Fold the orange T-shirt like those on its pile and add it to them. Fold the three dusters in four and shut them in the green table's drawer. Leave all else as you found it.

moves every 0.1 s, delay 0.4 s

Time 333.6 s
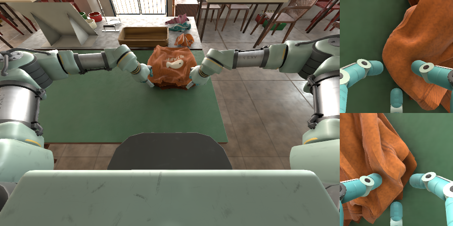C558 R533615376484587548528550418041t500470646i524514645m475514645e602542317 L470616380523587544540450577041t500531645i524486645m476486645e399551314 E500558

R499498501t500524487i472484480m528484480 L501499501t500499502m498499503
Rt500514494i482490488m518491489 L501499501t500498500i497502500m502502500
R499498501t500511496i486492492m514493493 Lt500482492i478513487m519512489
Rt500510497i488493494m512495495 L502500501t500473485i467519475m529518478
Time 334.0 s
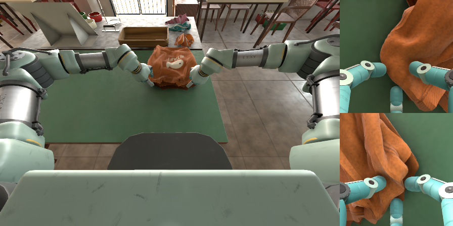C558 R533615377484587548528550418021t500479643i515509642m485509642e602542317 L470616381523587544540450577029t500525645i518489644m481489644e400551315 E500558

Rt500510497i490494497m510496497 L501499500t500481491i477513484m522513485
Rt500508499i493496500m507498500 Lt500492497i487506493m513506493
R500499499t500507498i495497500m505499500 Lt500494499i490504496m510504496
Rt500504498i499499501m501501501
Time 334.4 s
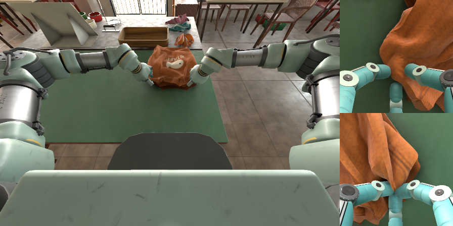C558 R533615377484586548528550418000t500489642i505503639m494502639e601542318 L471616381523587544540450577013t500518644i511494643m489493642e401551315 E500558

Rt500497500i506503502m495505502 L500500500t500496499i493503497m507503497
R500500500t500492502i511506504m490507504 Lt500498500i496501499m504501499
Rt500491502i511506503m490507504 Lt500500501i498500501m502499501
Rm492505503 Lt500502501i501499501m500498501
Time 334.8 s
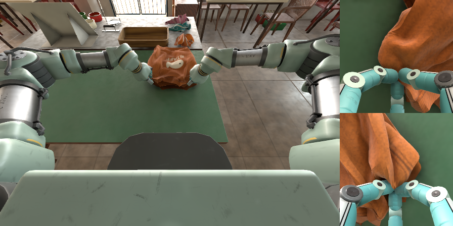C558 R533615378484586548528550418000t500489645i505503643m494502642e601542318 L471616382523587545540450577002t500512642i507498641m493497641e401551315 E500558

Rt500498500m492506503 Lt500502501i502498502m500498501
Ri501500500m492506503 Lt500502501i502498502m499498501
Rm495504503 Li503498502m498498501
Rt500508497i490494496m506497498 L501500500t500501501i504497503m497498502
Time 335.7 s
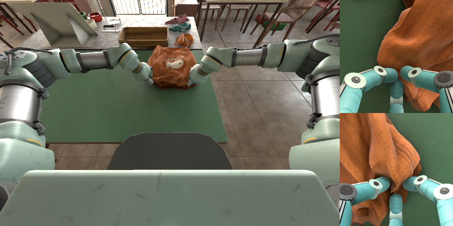C558 R533614378484586548528550418017t500482646i515509646m488506645e601542318 L471616382523587545540450577005t500515645i507497643m491495644e401551316 E500558

L500501500t500485492i481511488m515508491
Lt500484491i477512485m518510488
Ri485490489m517489488 Lt500491495i485508491m512507492
R500498499t500514492m516490488 Lt500493497i488506493m510505495
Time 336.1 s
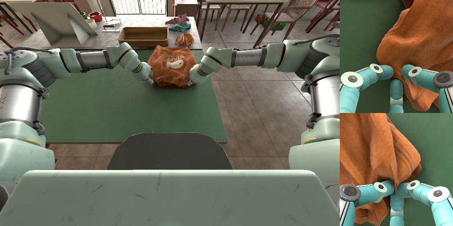C558 R533615378484587548528550418001t500489643i505505642m495504642e601542318 L471615382523587545540450577013t500516647i513493646m489494644e401551316 E500558

Rt500522486i477485480m524485479 Lt500487493i480510486m518510488
Rt500524484i475484477m526484476 Lt500479487i472515477m526514479
R500499500i475484476m527483475 Lt500477484i469517472m529516474
Rt500524484 Lt500476484i468517472
Li468517471m529516473
L502500499
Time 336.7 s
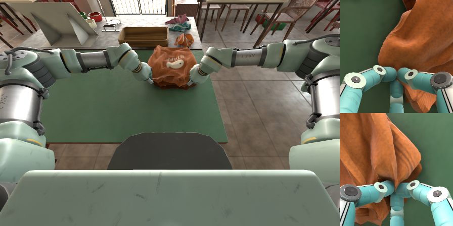C558 R533615378484587548528550418000t500489644i505505642m495504642e601542318 L471616382523587545540450577001t500510644i508497644m493496643e401551316 E500558

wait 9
R500495499 L501496499
R501492499 L500492498
R502486500 L500486498
R503482500 L499480497
R503479500 L499477497
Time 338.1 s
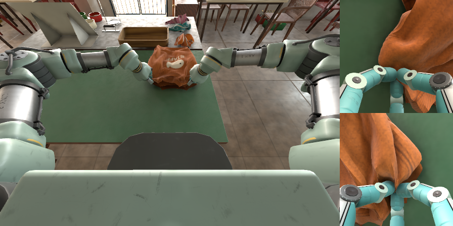C558 R533615378484587548528550418000t500490644i505505642m495504642e601542318 L471616382523587545540450577001t500509644i508497644m493497643e401551316 E500558

R503479499 L499476496
R503478500 L499477496
R503479500 L499477497
R502481500 L499480497
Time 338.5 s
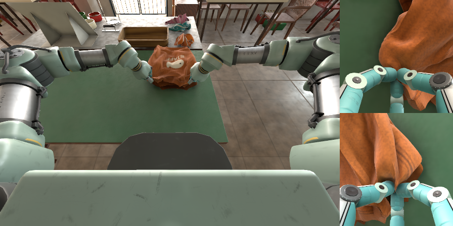C558 R533612378484586548528550418000t500490644i505505642m495504642e601540317 L471613382523587544540450577001t500509644i507497644m493497643e401549315 E500558

R502485500 L500483497
R501491499
hold
R500497499
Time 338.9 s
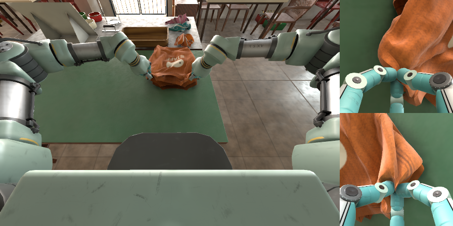C558 R534605379484587548528550418000t500490644i505505642m495504642e603536316 L471606381523587545540450577001t500509644i507497644m493497643e400545315 E500558

hold
L500498499
hold
hold
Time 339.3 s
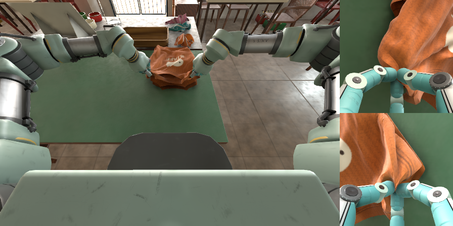C558 R534602379484587548528550418000t500490644i505505642m495504642e603534316 L471602381523587544540450577001t500509644i507497644m493497643e400543314 E500558

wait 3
R500498499 L500498499
R500493502501501500500 L500492501501499499500
R501485505 L499485503502497499500
R501475510502502501500 L498475507503493499500
R502466513503503502500 L497467509503491499500
R501461515504504502500 L497461509503489499500
R502458514504504502500 L497459509504489498500
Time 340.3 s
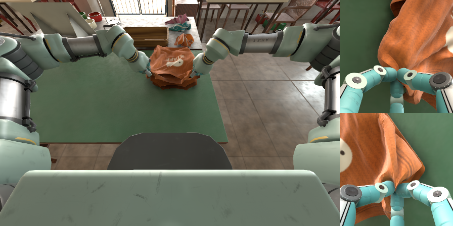C558 R534601379484586548528550418000t500490644i505505642m495504642e603534316 L471601381523587545540450577001t500509644i507497644m493497643e400543314 E500558

R501458511504504502500 L497458507504489498500
R501458508504504502500e497480496 L497458505504489498500
R501458504504504502500 L498457502504491498500
R501457501505504502500 L498457500504493498500
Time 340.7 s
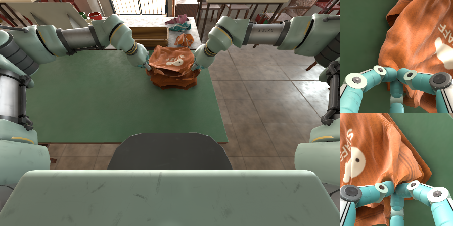C558 R535592383484585551525553419000t500490644i505505642m495504642e602530315 L470592384520585549532447578001t500509644i507497644m493497643e400538314 E500558

R501457499505504503500 L498456499505495497500
R501457498505503503500 L498456498505496497500
R500456498504503503500 L498457498504496497500
R500456498504503503500 L498456498504496497500
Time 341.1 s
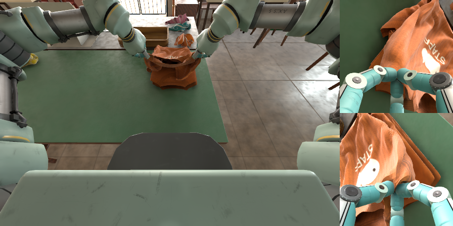C558 R535579387485582555520557420000t500490644i505505642m495504642e602524314 L469579386515582555522443579001t500509644i508497644m493497643e401531314 E500558

R500456498504503503500 L497457498504495497500e502479494
R500456498505504502500 L498456498505496497500e502479493
R501456498505504502500 L498455498505496497500
R500455498505503502500 L499455498504496497500m530516473
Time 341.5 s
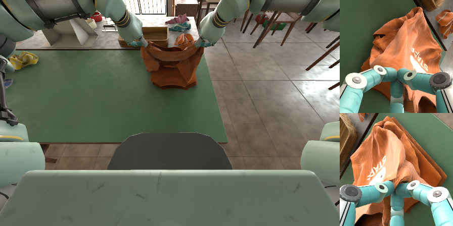C558 R535565387484579560515562423000t500490644i505505642m495504642e602518311 L468565386515579560516438577001t500509644i508497644m493497643e401525312 E500558

R500455498504503503500 L498455498504496497500
R500456498504503503500 L499456498504496497500
R500462498504503502500 L499462498504497497500
R500469498503502502500 L500470498503497498500
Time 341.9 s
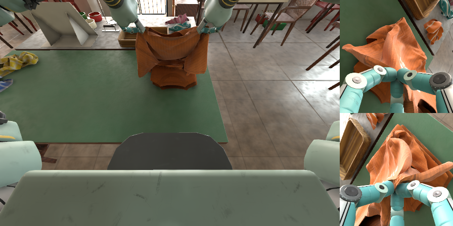C558 R535551387485575564510566425000t500490644i505505642m495504642e602511308 L467551386514575564510434575001t500509644i508497644m493497643e401518309 E500558

R500481499 L499481499502498498500
R500490499
hold
L500498499
